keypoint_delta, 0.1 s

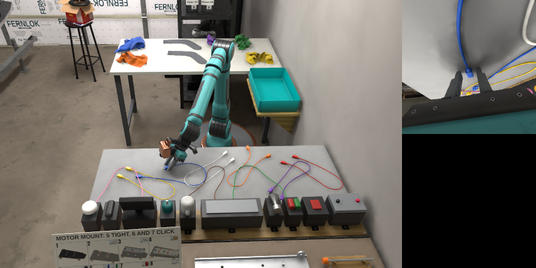R -151 1191 1151, -51 83 -25, 44 0 -90, 32. Camera 1209, 1 65 76, 100 -1 0

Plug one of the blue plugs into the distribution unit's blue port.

R499499500515501469487501527
